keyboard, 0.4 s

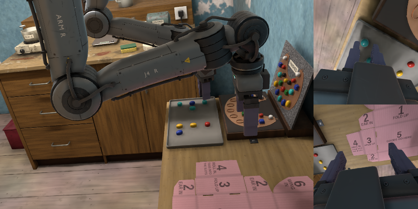R 157 408 630, 0 100 0, -7 0 -100, 94. L 108 565 1067, 0 100 0, 23 0 -97, 27. Base. Camera 609, -6 48 88, 99 13 0

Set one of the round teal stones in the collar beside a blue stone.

L> a1 f2 w2
